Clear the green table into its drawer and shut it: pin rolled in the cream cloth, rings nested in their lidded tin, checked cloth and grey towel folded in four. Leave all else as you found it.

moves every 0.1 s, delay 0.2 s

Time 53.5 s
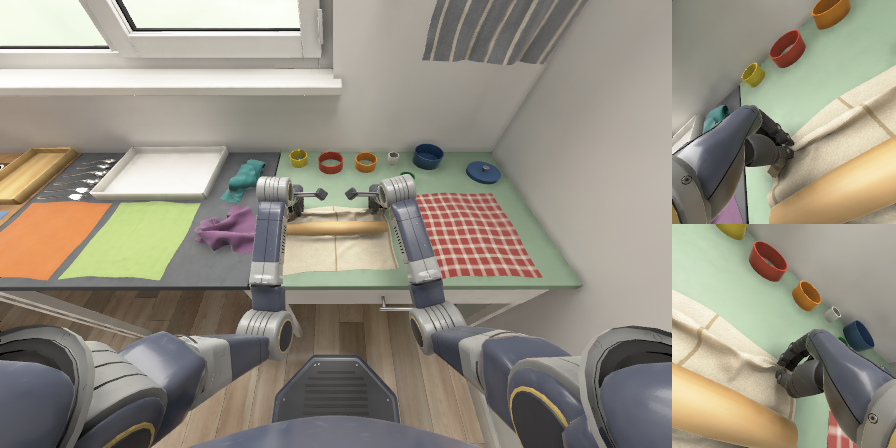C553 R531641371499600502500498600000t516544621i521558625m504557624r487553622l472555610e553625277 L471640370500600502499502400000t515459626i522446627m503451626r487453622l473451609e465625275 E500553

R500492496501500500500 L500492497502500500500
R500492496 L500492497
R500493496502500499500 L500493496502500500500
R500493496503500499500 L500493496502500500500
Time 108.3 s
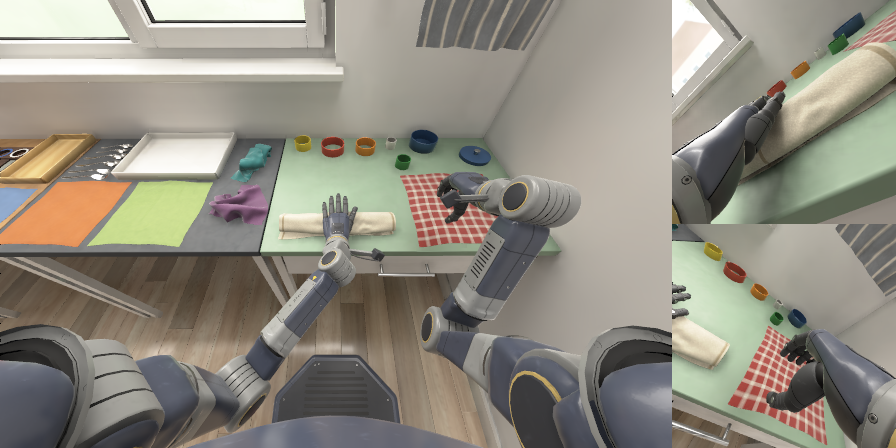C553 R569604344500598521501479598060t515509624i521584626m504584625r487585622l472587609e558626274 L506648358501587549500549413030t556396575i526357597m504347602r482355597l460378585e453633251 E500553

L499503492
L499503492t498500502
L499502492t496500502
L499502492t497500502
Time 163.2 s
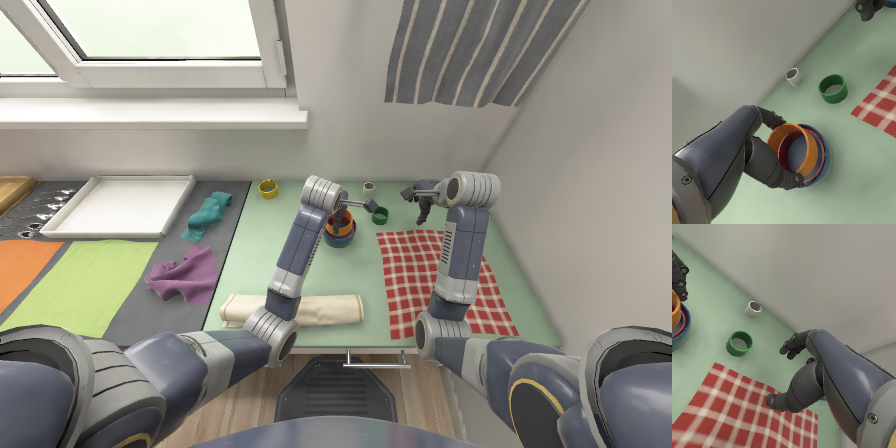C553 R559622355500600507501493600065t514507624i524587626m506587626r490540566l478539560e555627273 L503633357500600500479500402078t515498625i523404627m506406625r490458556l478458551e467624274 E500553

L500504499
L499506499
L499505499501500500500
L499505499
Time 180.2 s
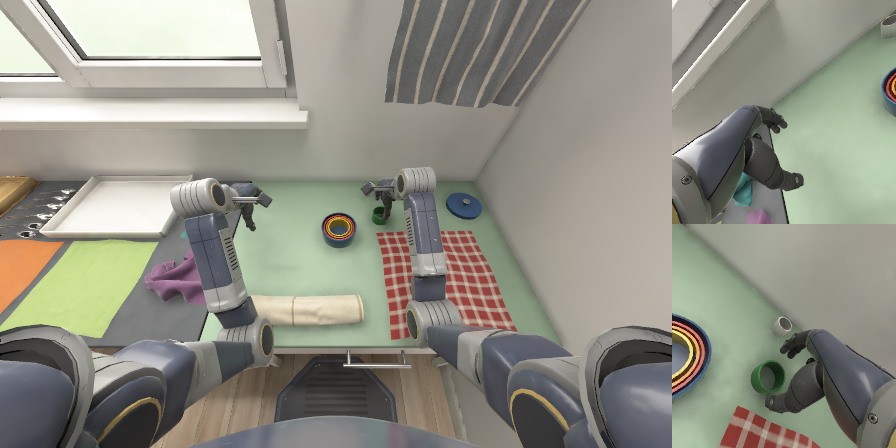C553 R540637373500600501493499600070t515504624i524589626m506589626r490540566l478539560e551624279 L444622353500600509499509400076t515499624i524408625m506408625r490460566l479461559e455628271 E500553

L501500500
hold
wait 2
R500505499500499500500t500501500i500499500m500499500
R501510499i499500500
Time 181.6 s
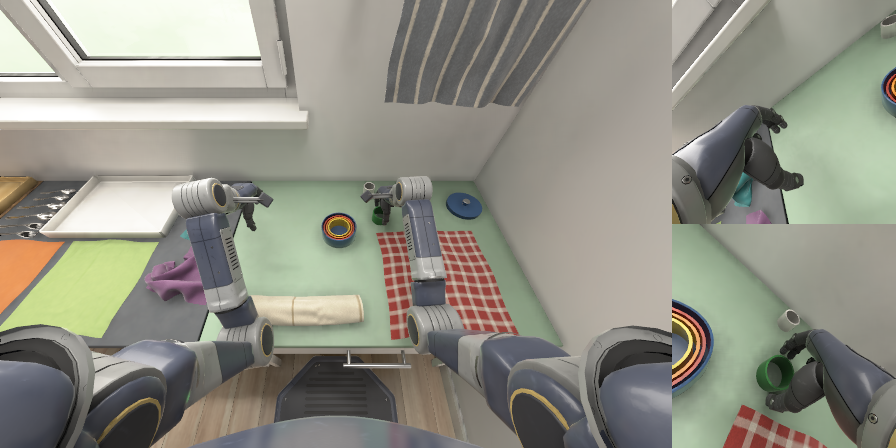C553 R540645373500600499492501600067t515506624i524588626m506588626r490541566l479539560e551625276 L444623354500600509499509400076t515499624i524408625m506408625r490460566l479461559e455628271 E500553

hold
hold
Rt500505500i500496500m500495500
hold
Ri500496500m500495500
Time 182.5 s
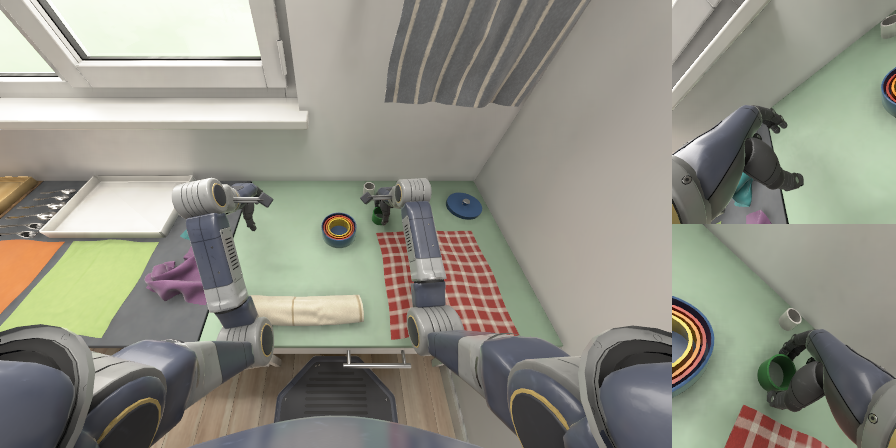C553 R540646372500600499492501600054t515512625i524582626m506580626r490541566l479539560e551625276 L444623354500600509499509400076t515499624i524408625m506408625r490460566l479461559e455628271 E500553

Rt500499500i500495500m500500499
Rt500504500i500499500m500498499
Rt500512499i499497500m500496499r500500498l500500498
Rt501519498i499494499m500492499r500500497l500500497
Rt501518497i499492498m500491498
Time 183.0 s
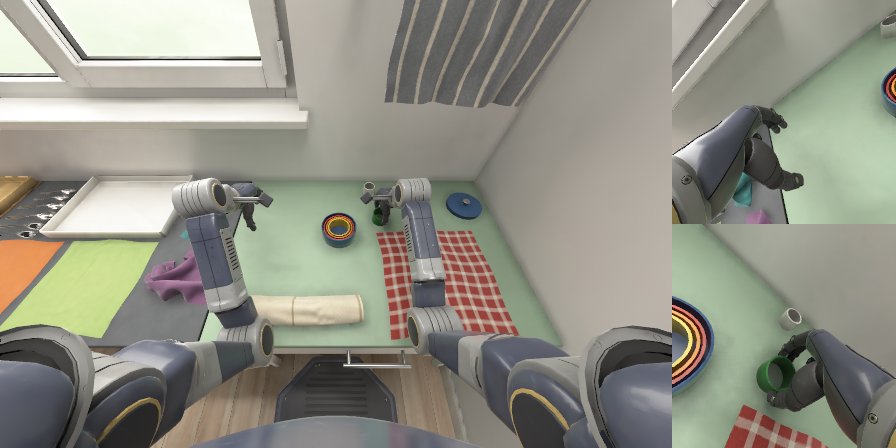C553 R540646373500600499492501600052t515512625i524579626m506578625r490541566l479539560e551625276 L444623354500600509499509400076t515499624i524408625m506408625r490460566l479461559e455628271 E500553

Rt501518497i499490498m500489497r500500497l501500497
Rr500500497
Rm500490498l501501498
Rr499500497l500500498
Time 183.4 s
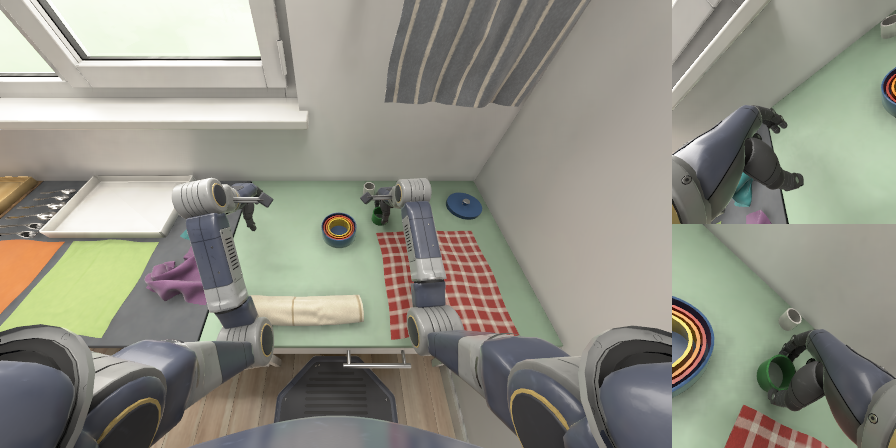C553 R540646373500600499492501600049t515514624i524578625m506578625r490540563l479539556e551625276 L444623354500600509499509400076t515499624i524408625m506408625r490460566l479461559e455628271 E500553

hold
R500495498r500501497l500500498
R500489498501499500500
R499484498
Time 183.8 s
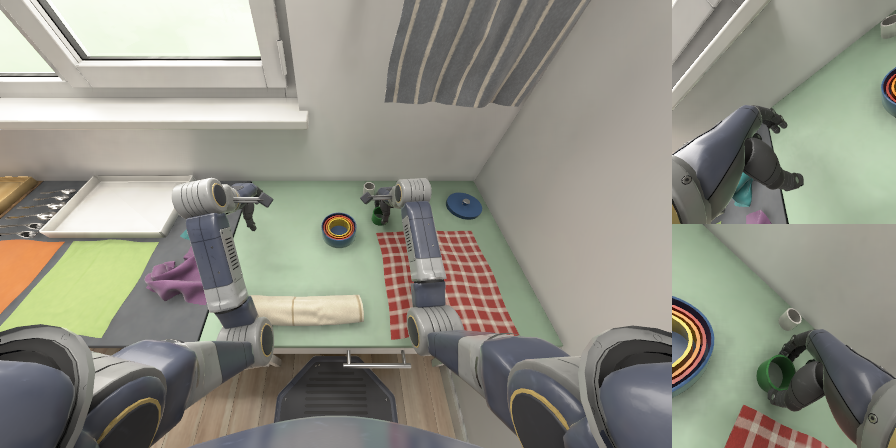C553 R540645372500600499492501600049t515514624i524578625m506578625r490540559l479539553e551625276 L444623354500600509499509400076t515499624i524408625m506408625r490460566l479461559e455628271 E500553

R498482498r499501498l500501499
R496483497500499500500
R494485496
R489488494500498500500
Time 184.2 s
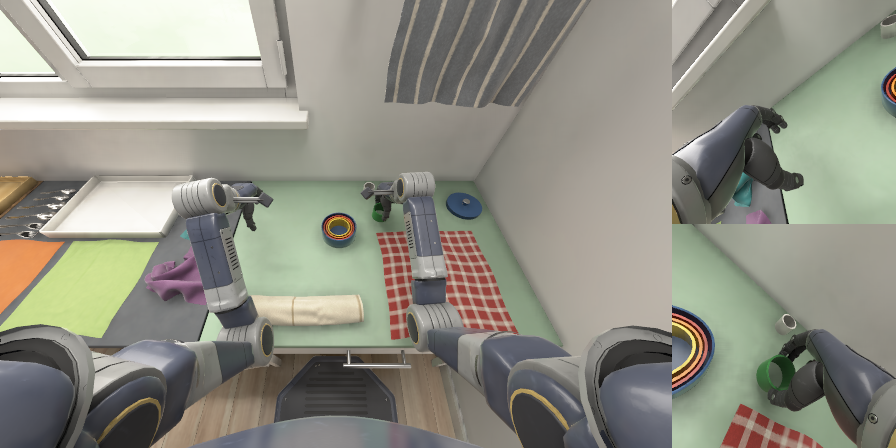C553 R539639372500600500491500600049t515514624i524578625m506578625r490542557l479540552e551625278 L444623354500600509499509400076t515499624i524408625m506408625r490460566l479461559e455628271 E500553

R483490491500496500500r500501499l500501499
R479492489500495500500
R477493488500495500500
R476494488500495500500
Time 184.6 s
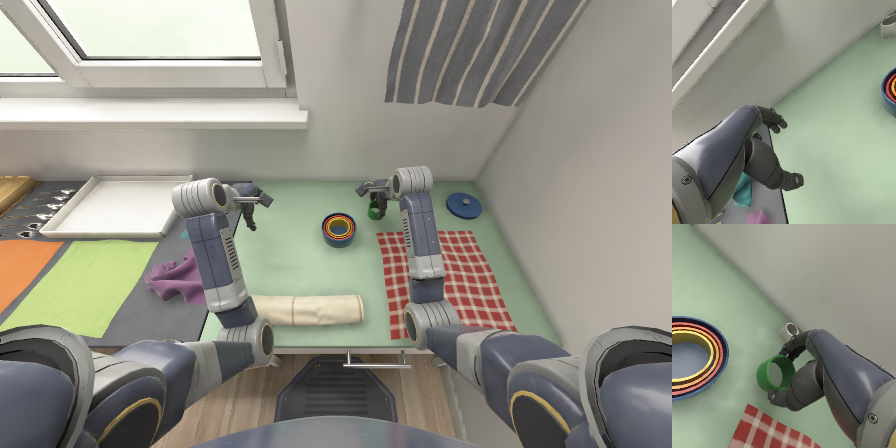C553 R532634369500600501486499599049t515514624i524578625m506578625r490542556l478541551e550624278 L444623354500600509499509400076t515499624i524408625m506408625r490460566l479461559e455628271 E500553

R476494488500495500500
R476494488499495500500
R477495489500495500500
R478496490500496500500
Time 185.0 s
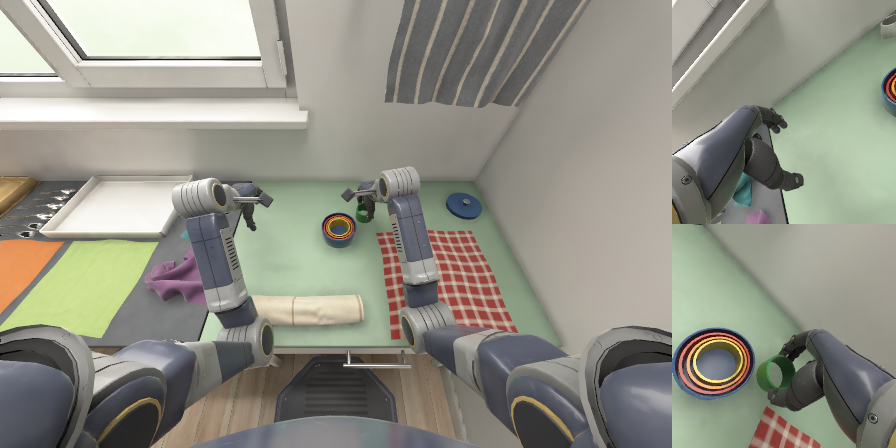C553 R522632364500600500478500598049t515514624i524578625m506578625r490543556l478541551e547624278 L444623354500600509499509400076t515499624i524408625m506408625r490460566l479461559e455628271 E500553

R478499490
R479500491
R481502491
R481503492
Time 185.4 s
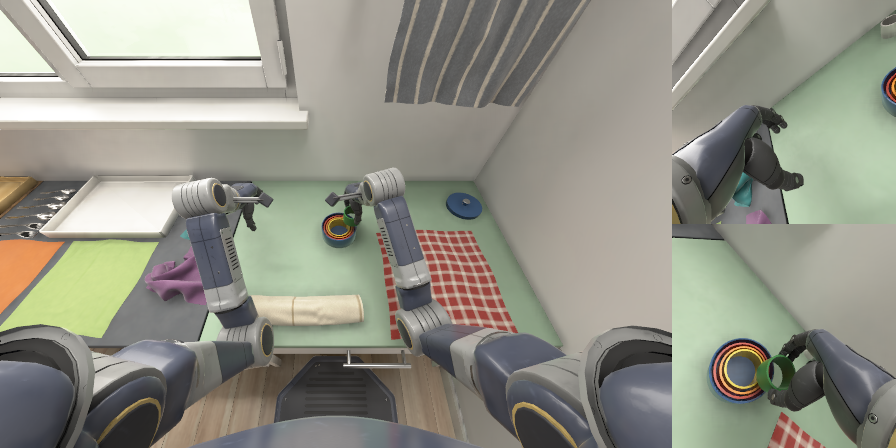C553 R512631360500600500475500597049t515514624i524578625m506578625r490543556l478541551e545625277 L444623354500600509499509400076t515499624i524408625m506408625r490460566l479461559e455628271 E500553

R481503492
R485502494
R493501496
hold
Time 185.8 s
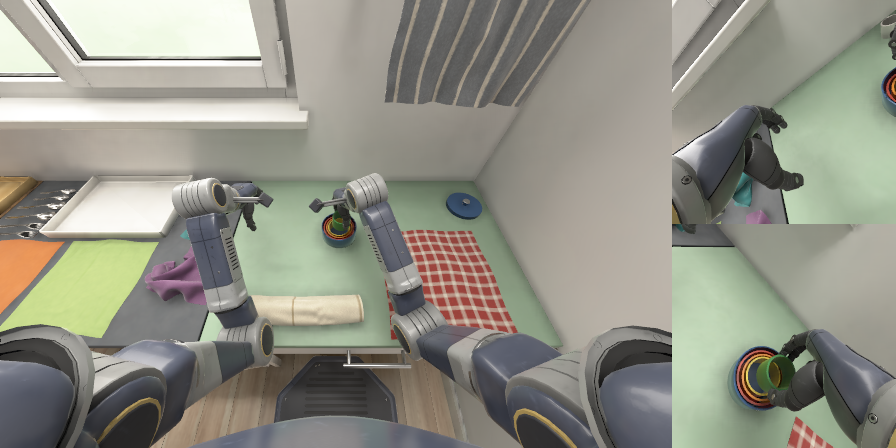C553 R504633357500600500475500597049t515514624i524578625m506578625r490543556l478541551e543625276 L444623354500600509499509400076t515499624i524408625m506408625r490460566l479461559e455628271 E500553

R501499499
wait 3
R501500499
hold
R501499499
hold
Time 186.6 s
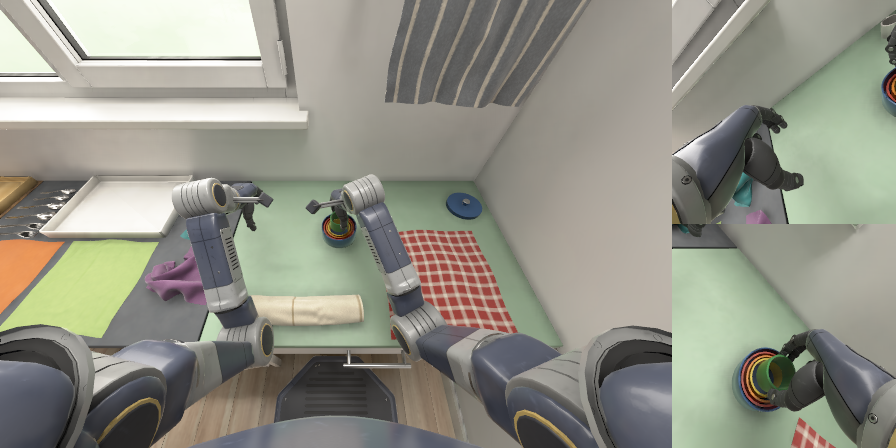C553 R504633357500600500475500597049t515514624i524578625m506578625r490543556l478541551e543625276 L444623354500600509499509400076t515499624i524408625m506408625r490460566l479461559e455628271 E500553

hold
R500502500
R500505500
R501506499
R501505499
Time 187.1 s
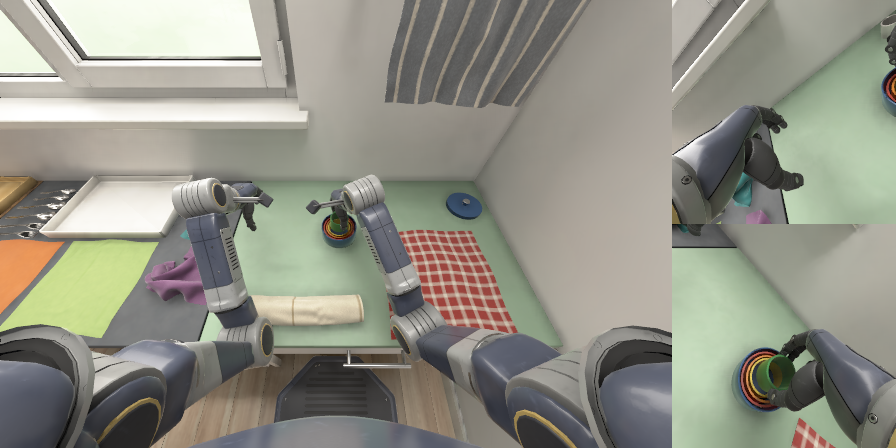C553 R504633357500600500475500597049t515514624i524578625m506578625r490543556l478541551e543625276 L444623354500600509499509400076t515499624i524408625m506408625r490460566l479461559e455628271 E500553

R500505499
R500506499
R500506499501500501500
R500505500
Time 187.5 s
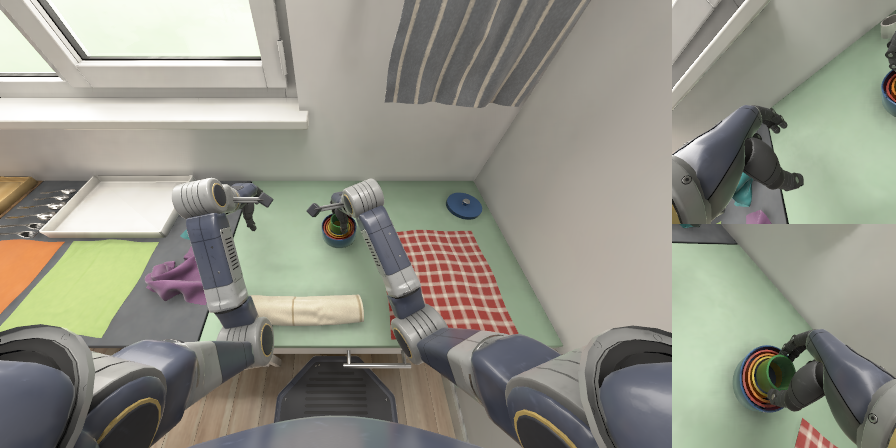C553 R504637357500600500475500597049t515514624i524578625m506578625r490543556l478541551e544626274 L444623354500600509499509400076t515499624i524408625m506408625r490460566l479461559e455628271 E500553

R501505500
R501505499
R500505499
R500505499
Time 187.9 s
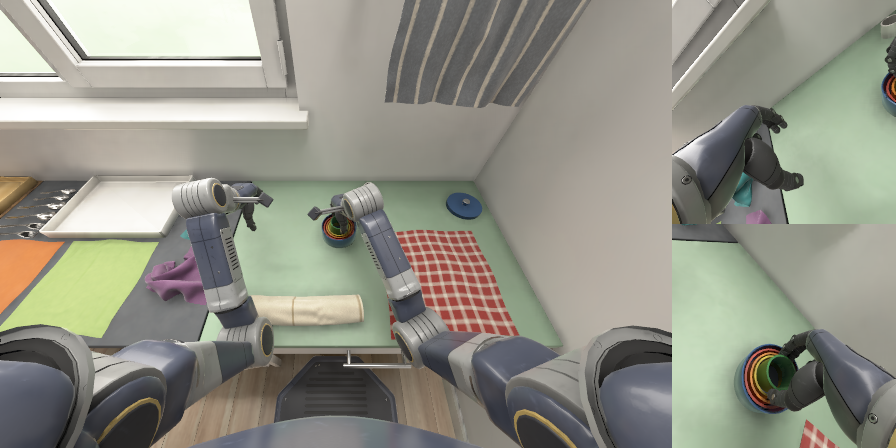C553 R504639357499600501475499597049t515514624i524578625m506577625r490543556l478541551e545627273 L444623354500600509499509400076t515499624i524408625m506408625r490460566l479461559e455628271 E500553

R500503499
Rt500518497i500491499
hold
hold
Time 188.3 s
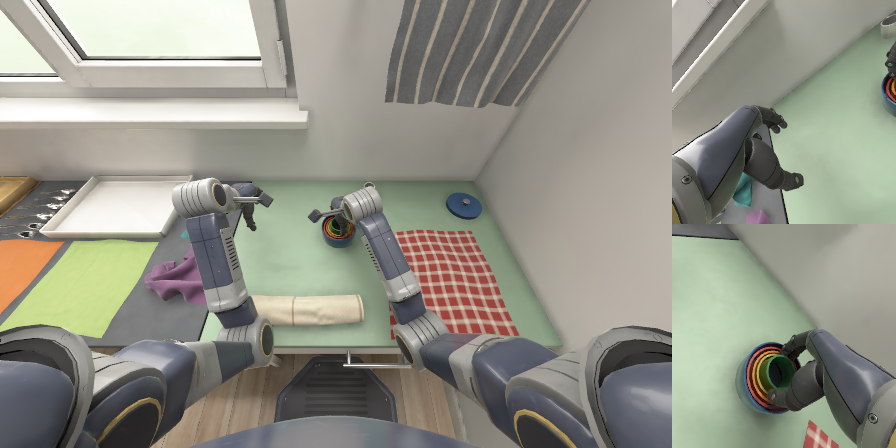C553 R504641357499600501475499597049t515514624i524578625m506578625r490543556l478541551e545627272 L444623354500600509499509400076t515499624i524408625m506408625r490460566l479461559e455628271 E500553

Rt500509499i499496500m500495499
Rt501500500i499500500m499500500
Rt500499500i500502500m500501500
Rt500498500i500503500m500503500
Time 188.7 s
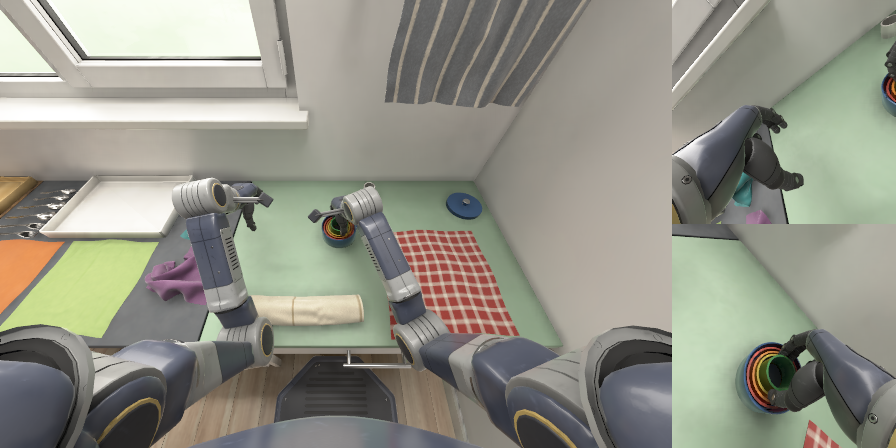C553 R504641357499600501475499597050t515513624i524578625m506578625r490543556l478541551e545627272 L444623354500600509499509400076t515499624i524408625m506408625r490460566l479461559e455628271 E500553

Rt500497500i500504500m500504500
Rt500495500i500505500m500506500r500499502l500499501
Rt500497500r500497503l501498505
Rr500498506l500499504
